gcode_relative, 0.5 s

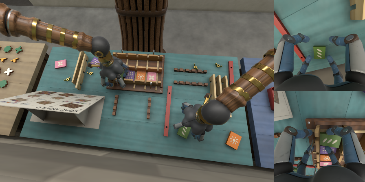R 491 -80 869, 6 8 -99, -70 71 1, 73, tips 0 -46 178, 48 -2 178, -2 47 178, -44 0 178. L 697 328 869, 0 0 -100, -40 92 0, 95, tips 0 57 179, 58 -1 178, 0 -57 179, -57 0 179. Base. Camera 804 115 1604, -32 -9 -94, -11 99 -6

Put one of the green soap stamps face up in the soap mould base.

T1 G91 G1 X0.0 Y0.1 Z-3.7 A0.0 B0.0 C0.0 S70.3
T2 G91 G1 X0.0 Y0.0 Z0.0 A0.0 B0.0 C0.0 S94.5
